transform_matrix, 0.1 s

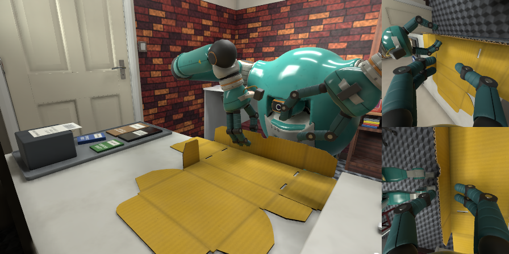R 472 34 49, -22 26 -94, 98 3 -21, 36, tips 0 -27 146, 12 26 146, -12 26 146. L 511 169 121, 4 -73 -68, -3 68 -73, 36, tips 0 28 145, 12 -26 146, -12 -26 146. Base. Camera 967 331 252, -65 -70 -30, -73 68 -2
right matrix: 0.026 0.976 -0.215 0.472 0.965 0.032 0.259 0.034 0.260 -0.214 -0.941 0.049; gripper: 0.036; thumb: 0.000 -0.027 0.146; index: 0.012 0.026 0.146; middle: -0.012 0.026 0.146
left matrix: -0.999 -0.030 0.035 0.511 -0.046 0.683 -0.729 0.169 -0.002 -0.730 -0.684 0.121; gripper: 0.036; thumb: 0.000 0.028 0.145; index: 0.012 -0.026 0.146; middle: -0.012 -0.026 0.146
base: 0.000 0.000 0.000

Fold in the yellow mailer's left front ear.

right matrix: 0.068 0.940 -0.335 0.475 0.956 0.035 0.292 0.032 0.286 -0.340 -0.896 0.042; index: 0.012 0.025 0.147; middle: -0.012 0.025 0.147
left matrix: -0.999 -0.028 0.025 0.456 -0.037 0.687 -0.726 0.195 0.003 -0.726 -0.688 0.113; gripper: 0.035; index: 0.012 -0.025 0.147; middle: -0.012 -0.025 0.147
